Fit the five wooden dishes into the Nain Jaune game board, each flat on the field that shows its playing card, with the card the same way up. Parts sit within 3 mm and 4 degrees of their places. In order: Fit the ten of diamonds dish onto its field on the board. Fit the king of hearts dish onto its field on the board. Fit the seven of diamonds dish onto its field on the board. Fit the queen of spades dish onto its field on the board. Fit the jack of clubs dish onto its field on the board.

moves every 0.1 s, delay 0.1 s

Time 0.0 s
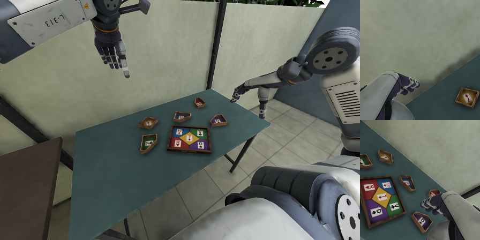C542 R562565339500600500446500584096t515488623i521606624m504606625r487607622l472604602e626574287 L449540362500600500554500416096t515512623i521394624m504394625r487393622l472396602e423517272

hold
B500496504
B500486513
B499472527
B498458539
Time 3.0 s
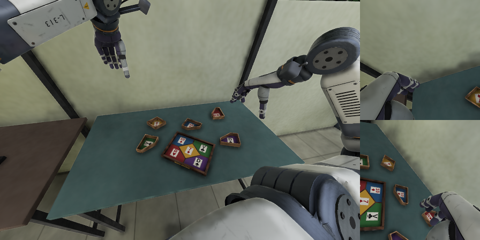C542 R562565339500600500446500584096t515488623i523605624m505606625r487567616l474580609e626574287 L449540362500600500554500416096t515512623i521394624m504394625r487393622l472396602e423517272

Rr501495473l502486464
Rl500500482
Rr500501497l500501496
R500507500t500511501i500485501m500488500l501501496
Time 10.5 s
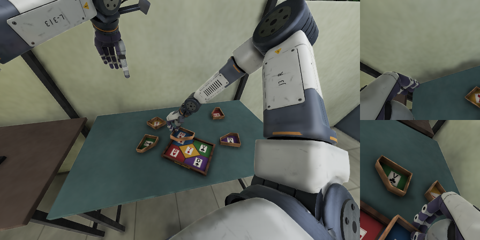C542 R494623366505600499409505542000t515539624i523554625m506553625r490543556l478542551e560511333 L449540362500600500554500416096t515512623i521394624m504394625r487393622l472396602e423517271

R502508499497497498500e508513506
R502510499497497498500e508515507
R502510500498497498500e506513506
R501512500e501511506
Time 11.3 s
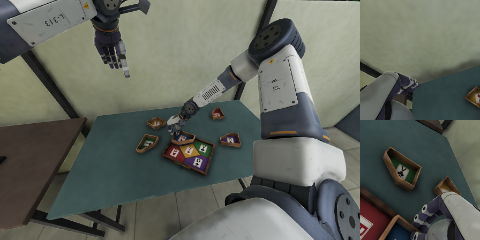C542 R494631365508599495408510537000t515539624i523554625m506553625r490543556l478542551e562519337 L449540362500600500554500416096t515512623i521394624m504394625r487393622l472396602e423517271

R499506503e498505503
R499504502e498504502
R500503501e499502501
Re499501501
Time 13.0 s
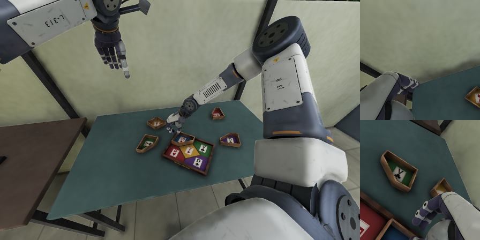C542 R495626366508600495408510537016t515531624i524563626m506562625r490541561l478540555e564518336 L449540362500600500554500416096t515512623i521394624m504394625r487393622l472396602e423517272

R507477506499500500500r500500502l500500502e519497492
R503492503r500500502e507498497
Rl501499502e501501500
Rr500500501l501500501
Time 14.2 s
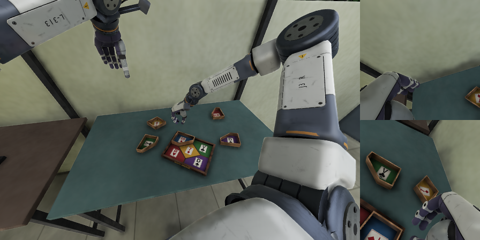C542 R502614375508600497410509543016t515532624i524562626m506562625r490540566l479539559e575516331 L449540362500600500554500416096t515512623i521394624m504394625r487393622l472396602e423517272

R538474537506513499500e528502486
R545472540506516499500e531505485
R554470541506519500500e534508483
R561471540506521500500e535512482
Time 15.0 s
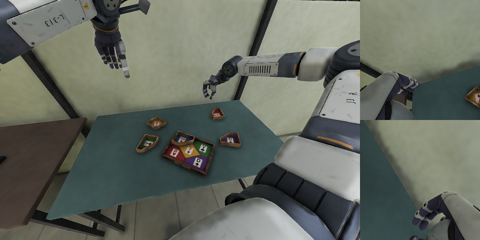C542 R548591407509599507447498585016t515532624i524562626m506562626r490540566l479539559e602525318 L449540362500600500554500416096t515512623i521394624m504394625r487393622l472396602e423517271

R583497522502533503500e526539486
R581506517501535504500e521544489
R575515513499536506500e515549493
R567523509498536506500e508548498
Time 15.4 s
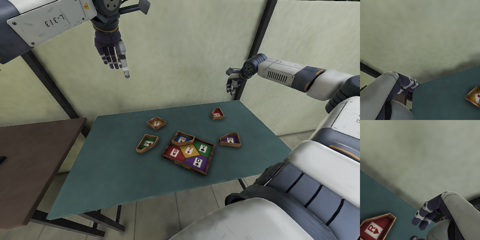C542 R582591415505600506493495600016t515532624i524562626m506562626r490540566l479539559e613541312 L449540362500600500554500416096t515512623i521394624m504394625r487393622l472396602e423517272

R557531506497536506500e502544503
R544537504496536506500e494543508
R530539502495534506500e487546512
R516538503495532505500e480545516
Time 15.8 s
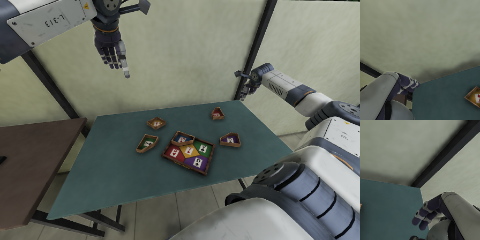C542 R603604418496600500543502590016t515532624i524562626m506562626r490540566l479539559e614561313 L449540362500600500554500416096t515512623i521394624m504394625r487393622l472396602e422517272

R505537503495531503500e473543520
R494532505496529502500e468536524
R484526505496527501500e464530524
R478519506496525500500
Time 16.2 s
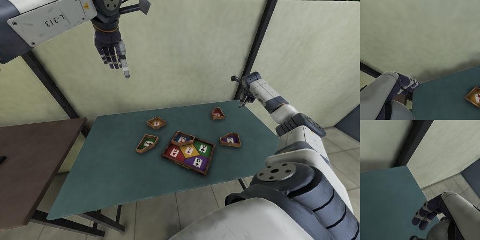C542 R604619419489599497576510564016t515532624i524562626m506562626r490540566l479539559e604578321 L449540362500600500554500416096t515512623i521394624m504394625r487393622l472396602e423517271

R472512506497522498500
R470505507498519497500
R469499506499518496500
R471494505500516496500e464504518
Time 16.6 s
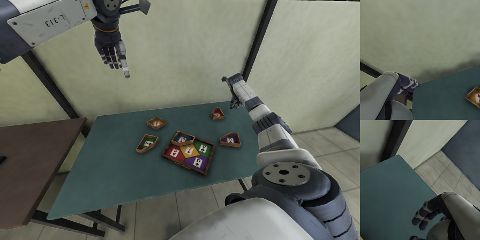C542 R593623421490599496592511537016t515532624i524562626m506562626r490540566l479539559e589584331 L449540362500600500554500416096t515512623i521394624m504394625r487393622l472396602e423517271

R472491504500513496500
R475490504501511496500
R479490503501509496500
R483491502501507497500
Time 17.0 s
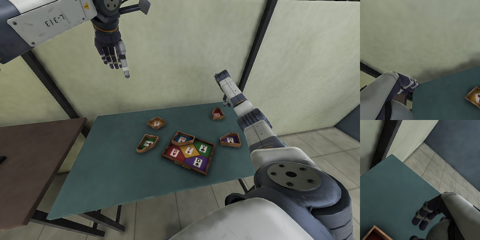C542 R582619423495600499598505519016t515532624i524562626m506562626r490540566l479539559e575584337 L449540362500600500554500416096t515512623i521394624m504394625r487393622l472396602e423517271

R488492502501505498500
R493495501500504499500
R496498500500502499500
hold
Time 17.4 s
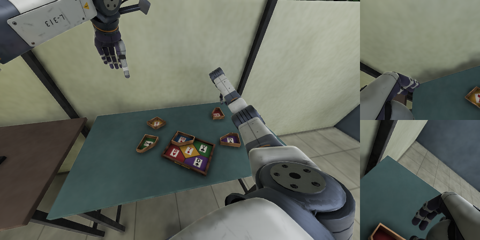C542 R577616424498600500599502512016t515532624i524562626m506562626r490540566l479539559e569583340 L449540362500600500554500416096t515512623i521394624m504394625r487393622l472396602e423517272

hold
hold
hold
R501513500
R502526499
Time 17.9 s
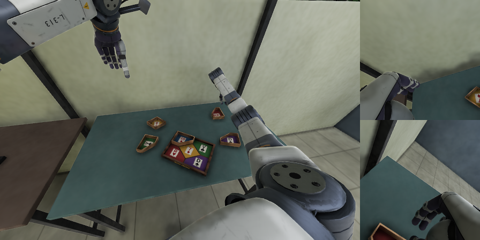C542 R577616424499600500599501512016t515532624i524562626m506562626r490540566l479539559e569583340 L449540362500600500554500416096t515512623i521394624m504394625r487393622l472396602e423517271

R503537498500500501500
R503539498
R501533499
R500524500
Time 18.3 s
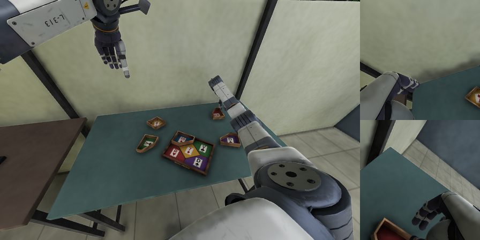C542 R578629423498600500599502511016t515532624i524562626m506562626r490540566l479539559e569588338 L449540362500600500554500416096t515512623i521394624m504394625r487393622l472396602e423517271

R500512500
hold
hold
hold
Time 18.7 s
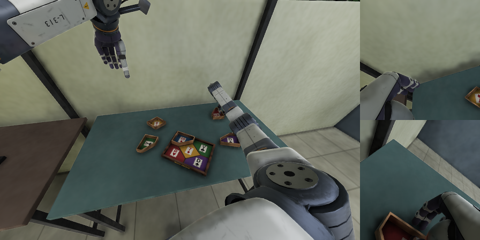C542 R578636423498600500599502512016t515532624i524562626m506562626r490540566l479539559e568590338 L449540362500600500554500416096t515512623i521394624m504394625r487393622l472396602e423517271

Rt500505500i500494500m500495500
hold
Rt500505500i500493500m500494500
Rt500504500i500493500m500494500
Rt500504500i500494500m500494500
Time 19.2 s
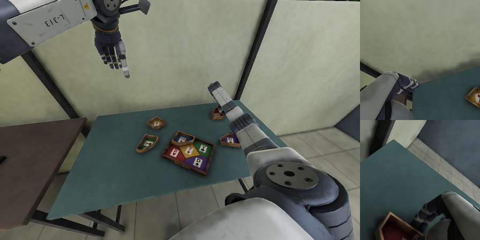C542 R578636423498600500599502512006t515536624i524557626m506557626r490540566l479539559e568590338 L449540362500600500554500416096t515512623i521394624m504394625r487393622l472396602e423517271

Rt500505500m500495500
R500494500t500504498i499496498m500498498
R499484500t501511496i498493497m500496497r500501498l500500498
R499477499500497500500t502517493i497491496m499493495r500500497
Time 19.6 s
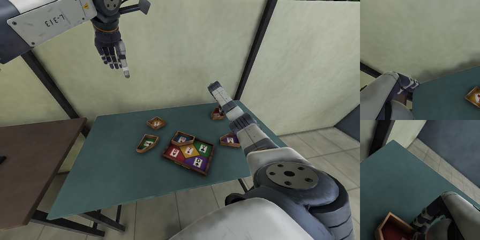C542 R578635423498600500599502512000t515537625i525553626m506553626r490540566l479539559e568590338 L449540362500600500554500416096t515512623i521394624m504394625r487393622l472396602e423517271

R497477497500491500500t502518493l501500497
R494482493500485500500m499492496r500500497
R490489489500481500500i498491497r500500497l501501497
R488493487499480500500t503517494
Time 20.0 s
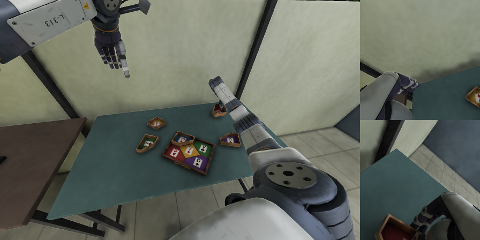C542 R577626422498600500597502523000t514539624i524552626m505553625r490540563l479539557e574590336 L449540362500600500554500416096t515512623i521394624m504394625r487393622l472396602e423517272

R487495486499480500500r500500497l500500498
R487495486500480501500l500500498
R486496485500480501500
R486496485500480500500r500501498l500501498e523498487
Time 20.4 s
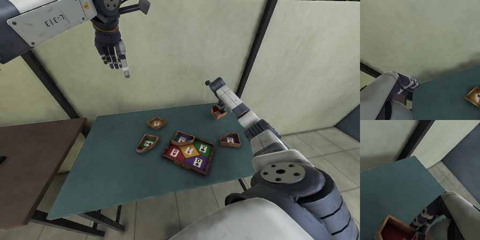C542 R572624416498600499586502550000t515539624i524551626m505553625r490540559l479540554e584593329 L449540362500600500554500416096t515512623i521394624m504394625r487393622l472396602e423517271

R486497485500480500500e522496487
R486497485500480501500e521496487
R485497484499480501500i497491496r500501498l500501499e520495487
R485497484499480500500
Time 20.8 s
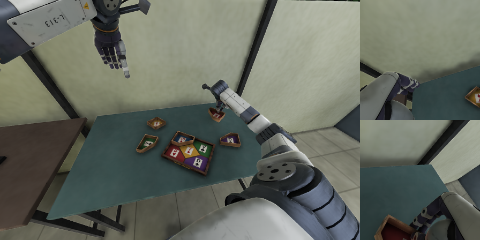C542 R566622410499600499568502573000t515539624i524551626m505553625r490541558l478541552e594592323 L449540362500600500554500416096t515512623i521394624m504394625r487393622l472396602e423517271

R485497485500480500500
R485498484500480501500r499502499
R485498484500480501500
R485498484500480500500
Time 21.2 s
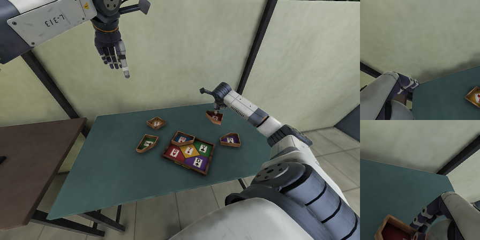C542 R559621403499600498544502590000t515539624i524551626m505553625r490542556l478542551e601589318 L449540362500600500554500416096t515512623i521394624m504394625r487393622l472396602e423517271

R484498484500480500500
R484498483499480501500
R484498483499481501500
R485499483500481500500
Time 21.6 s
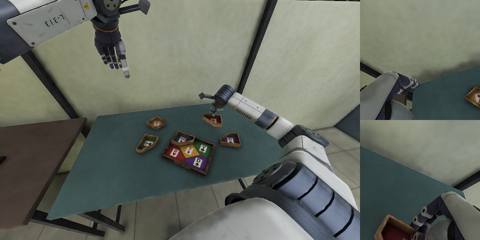C542 R553621396500600498517502599000t515539624i524551626m505553625r490543556l478542551e607585314 L449540362500600500554500416096t515512623i521394624m504394625r487393622l472396602e423517271

R485499483500480500500
R485499484500480500500e510486494
R484498484500480501500
R484499484500480501500
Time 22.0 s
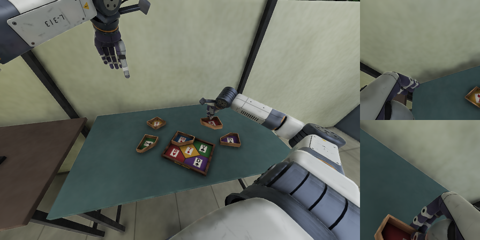C542 R546620389501600498488502599000t515539624i524551626m505553625r490543556l478542551e612580311 L449540362500600500554500416096t515512623i521394624m504394625r487393622l472396602e423517272

R484499483499480500500
R484499483499480500500
R484499483500480500500
R484500483500480501500
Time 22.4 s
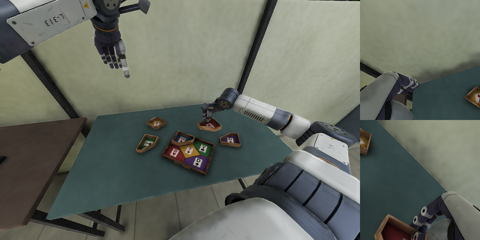C542 R539619382501600498460503592000t515539624i524551626m505553625r490543556l478542551e614577310 L449540362500600500554500416096t515512623i521394624m504394625r487393622l472396602e423517271

R484499483500480501500
R484499484500480500500
R484500484500480500500
R484500484499480500500
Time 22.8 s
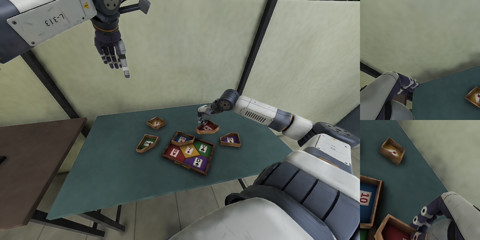C542 R533619375502600499435502576000t515539624i524551626m505553625r490543556l478542551e615576309 L449540362500600500554500416096t515512623i521394624m504394625r487393622l472396602e423517272

R484499483499480500500
R485499483500480500500
R484500483500480501500m500493497
R484500483500480501500
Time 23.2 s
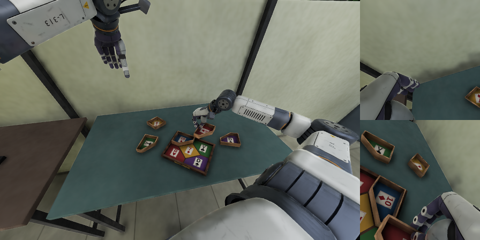C542 R527619369502600499418503557000t515539624i524551626m505553625r490543556l478542551e614575311 L449540362500600500554500416096t515512623i521394624m504394625r487393622l472396602e423517271

R484500483499480500500
R484500483500480500500
R484500484500480500500
R485500484500480500500
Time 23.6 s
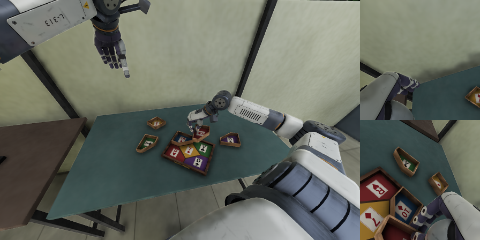C542 R519619361502600500404502528000t515539624i524551626m506553625r490543556l478542551e611579313 L449540362500600500554500416096t515512623i521394624m504394625r487393622l472396602e423517271

R485500483499480500500
R484500483499480500500
R484500484500481500500
R485500484500480500500
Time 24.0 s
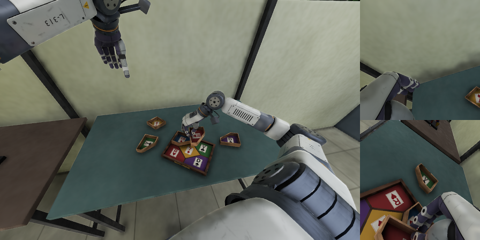C542 R513619354502600500400502499000t515539624i524551626m506553625r490543556l478542551e605586317 L449540362500600500554500416096t515512623i521394624m504394625r487393622l472396602e423517271

R485500484500480500500
R485500484499480500500
R485501484500481500500
R485501484500480500500
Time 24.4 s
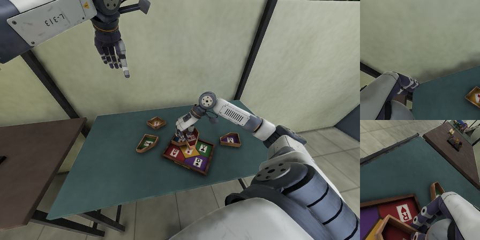C542 R507619347502600501405502470000t515539624i524551626m506553625r490543556l478542551e597592321 L449540362500600500554500416096t515512623i521394624m504394625r487393622l472396602e423517272

R485501484500480500500
R485501484499480500500
R486501485500480500500
R486500485500480500500
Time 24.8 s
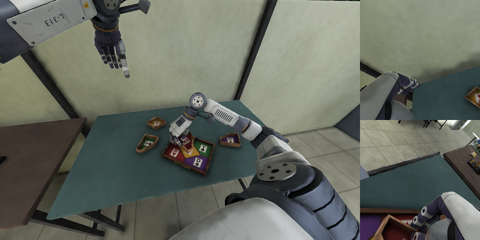C542 R500620340502600501417502444000t515539624i524551626m506553625r490543556l478542551e587597325 L449540362500600500554500416096t515512623i521394624m504394625r487393622l472396602e423517271

R486500485500480500500
R487501486500480500500
R488502487500480500500
R489503489500482500500
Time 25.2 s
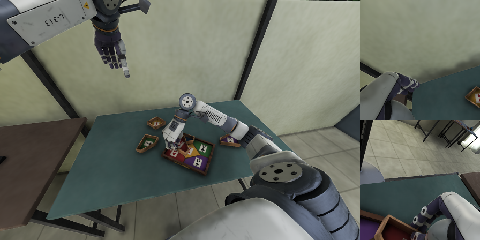C542 R495620334501600502437502422000t515539624i524551626m506553625r490543556l478542551e577600329 L449540362500600500554500416096t515512623i521394624m504394625r487393622l472396602e423517271

R492503491500483500500e484495509
R495504494500487499500e492491508
R498505498
R500506500
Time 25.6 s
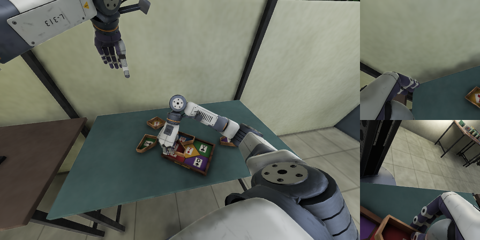C542 R491621331501600503457503410000t515539624i524551626m506553625r490543556l478542551e571599332 L449540362500600500554500416096t515512623i521394624m504394625r487393622l472396602e423517271

hold
R500501500t504518493
hold
hold
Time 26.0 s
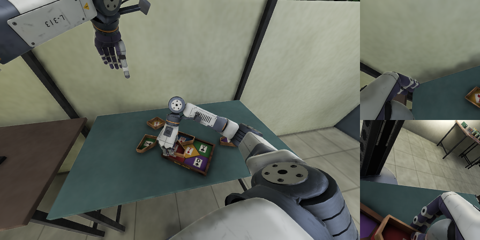C542 R491623330502600502458503409000t515539624i524551626m506553625r490543556l478542551e570599332 L449540362500600500554500416096t515512623i521394624m504394625r487393622l472396602e423517271

R500503500500502501500
R500505500499505501500
R501506500499507501500
R501506501500506501500
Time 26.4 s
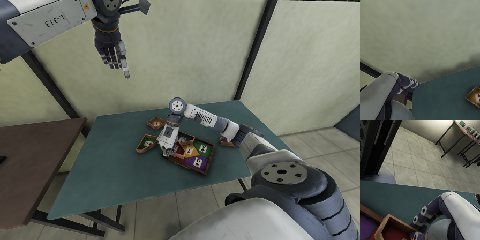C542 R491624330501600502455502411000t515539624i524552626m506553625r490543556l478542551e572600331 L449540362500600500554500416096t515512623i521394624m504394625r487393622l472396602e423517271

R501507500500503501500
R500507500
R500508501
R500508502
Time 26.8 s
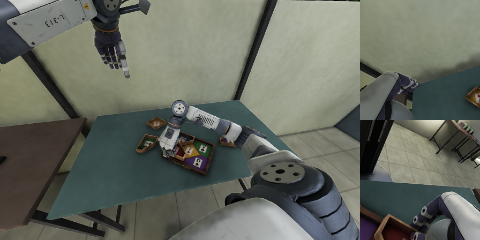C542 R491627330500600501450501413000t515539624i524552626m506553625r490543556l478542551e574601330 L449540362500600500554500416096t515512623i521394624m504394625r487393622l472396602e423517271

R500507502
R500506501
R500505500
R500506500
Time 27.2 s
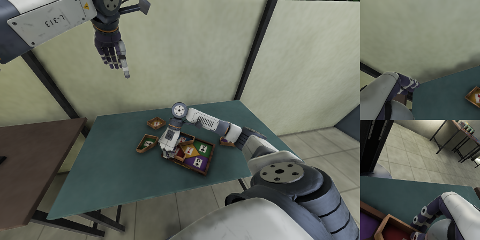C542 R491630331500600501450501413000t515539624i524552626m506553625r490543556l478542551e574602329 L449540362500600500554500416096t515512623i521394624m504394625r487393622l472396602e423517271

R499506500
R498506501
R499506501
R500505500
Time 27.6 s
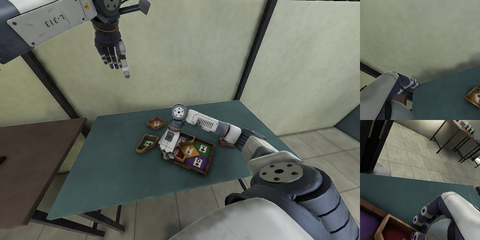C542 R491633331500600501450501413000t515539624i524552626m506553625r490543556l478542551e574602329 L449540362500600500554500416096t515512623i521394624m504394625r487393622l472396602e423517271

hold
hold
hold
Rt502509497i499496498m500496498
Rt499500500i500499500m500499500
